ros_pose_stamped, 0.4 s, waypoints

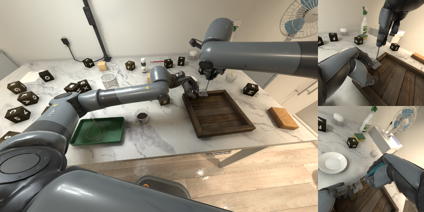R 614 -133 137, 0 -1 -100, 75 -66 0, 1, tips 25 36 122, 25 62 126, 6 46 119, -14 43 56. L 561 -73 66, -14 -71 -69, -98 22 -3, 34, tips 17 -22 124, 26 -72 125, 6 -72 124, -15 -72 121. Base. Head 13 50. Camera 124 17 439, 63 14 -76, 22 -98 0
right_pose: {position: {x: 0.6140, y: -0.1328, z: 0.1374}, orientation: {x: 0.910, y: 0.414, z: -0.001, w: 0.003}}
right_gripper: {position: 0.0012}
right_thumb: {thumb_x: 0.0246, thumb_y: 0.0362, thumb_z: 0.1224}
right_index: {index_x: 0.0248, index_y: 0.0623, index_z: 0.1262}
right_middle: {middle_x: 0.0056, middle_y: 0.0456, middle_z: 0.1192}
right_ring: {ring_x: -0.0136, ring_y: 0.0432, ring_z: 0.0562}
left_pose: {position: {x: 0.5615, y: -0.0734, z: 0.0655}, orientation: {x: 0.570, y: -0.721, z: 0.257, w: 0.300}}
left_gripper: {position: 0.0341}
left_thumb: {thumb_x: 0.0167, thumb_y: -0.0216, thumb_z: 0.1235}
left_index: {index_x: 0.0258, index_y: -0.0722, index_z: 0.1245}
left_middle: {middle_x: 0.0056, middle_y: -0.0721, middle_z: 0.1245}
left_ring: {ring_x: -0.0148, ring_y: -0.0720, ring_z: 0.1211}
base: {forward: 0.0000, left: 0.0000, turn_left: 0.000}
head: {pan: 0.219, tilt: 0.866}

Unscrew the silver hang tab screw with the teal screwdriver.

right_pose: {position: {x: 0.6196, y: -0.1330, z: 0.1363}, orientation: {x: 0.983, y: 0.184, z: -0.003, w: 0.007}}
right_gripper: {position: 0.0006}
right_thumb: {thumb_x: 0.0235, thumb_y: 0.0500, thumb_z: 0.1175}
right_index: {index_x: 0.0228, index_y: 0.0452, index_z: 0.1200}
right_middle: {middle_x: 0.0056, middle_y: 0.0474, middle_z: 0.1202}
right_ring: {ring_x: -0.0135, ring_y: 0.0432, ring_z: 0.0562}
left_pose: {position: {x: 0.5614, y: -0.0734, z: 0.0544}, orientation: {x: 0.575, y: -0.716, z: 0.248, w: 0.309}}
left_gripper: {position: 0.0345}
left_thumb: {thumb_x: 0.0170, thumb_y: -0.0209, thumb_z: 0.1237}
left_index: {index_x: 0.0260, index_y: -0.0721, index_z: 0.1245}
left_ring: {ring_x: -0.0148, ring_y: -0.0770, ring_z: 0.1221}
base: {forward: 0.0000, left: 0.0002, turn_left: 0.000}
